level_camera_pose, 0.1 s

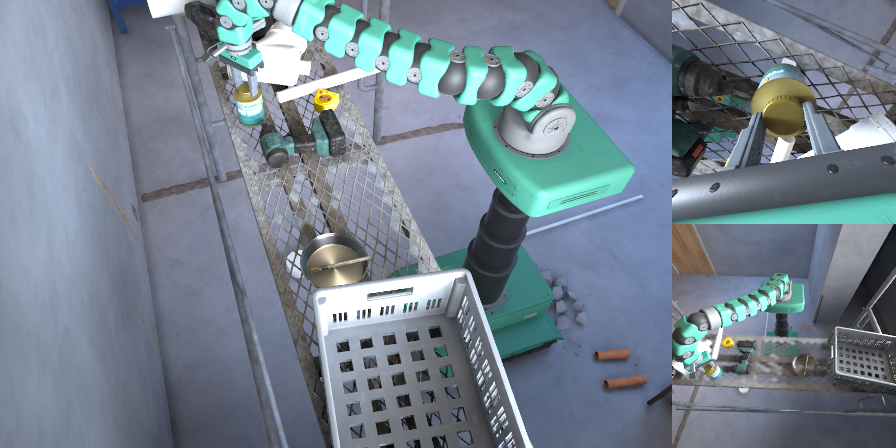R -249 944 1137, 0 100 0, -80 0 60, 42. Camera 1055, -1 81 59, 100 2 0
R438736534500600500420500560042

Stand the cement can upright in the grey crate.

R438738534500600500440500580032
